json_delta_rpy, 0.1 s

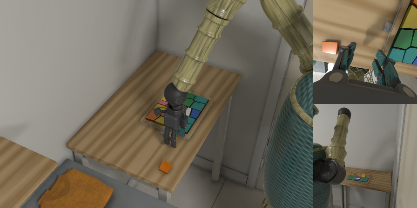R 552 56 62, 0 -1 -100, 1 -100 1, 57. Base. Camera 28 978 1173, 41 -63 -66, -84 -55 -1

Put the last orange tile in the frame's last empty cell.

{"arm": {"position": {"x": -5.6, "y": 22.1, "z": -2.9}, "rotation": {"roll": 0.3, "pitch": -0.2, "yaw": -0.7}}}
